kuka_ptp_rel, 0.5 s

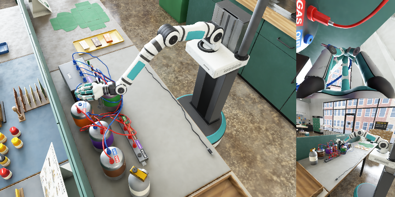R joints -3 67 67 28 -47 8, 963 -44 268, 95 -30 0, -14 -45 88, 7, tips 0 -11 145, 5 -2 143, 9 7 145, -8 9 146, -12 -3 145. Torso joints 747. Base. Camera 1008 910 1285, -30 -56 -78, -88 47 0

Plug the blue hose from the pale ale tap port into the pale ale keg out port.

PTP_REL {A1 0.14, A2 0.85, A3 -1.27, A4 0.01, A5 0.43, A6 -0.15}
GRIP(0.0)
SET_thumb({thumb_x 0.0, thumb_y -10.6, thumb_z 8.8})
SET_index({index_x 14.0, index_y -4.0, index_z 13.0})
SET_middle({middle_x 8.7, middle_y 12.8, middle_z 13.8})
SET_ring({ring_x -8.7, ring_y 11.8, ring_z 13.9})
SET_little({little_x -14.6, little_y -4.1, little_z 12.8})
